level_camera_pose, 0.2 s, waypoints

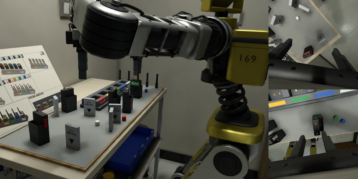R 24 229 1091, 0 100 0, 30 0 95, 44. L -146 140 661, 0 100 0, 18 0 -98, 110. Base. Camera 1180, 1 28 96, 100 -4 0
R506557523500600500530500595044 L464535415500600500518500402110 B500500500

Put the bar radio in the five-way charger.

R505560526500600500537500593044
